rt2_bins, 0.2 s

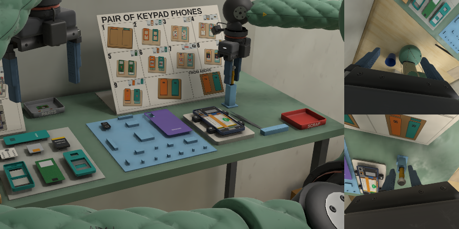R 663 -428 86, 0 3 -100, 2 -100 -3, 34. L 550 327 302, 0 0 -100, 0 -100 0, 110. Camera -111 798 604, 58 -71 -41, -77 -64 3

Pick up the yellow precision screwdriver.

0 128 128 125 128 128 128 176 128 128 128 128 128 128 0
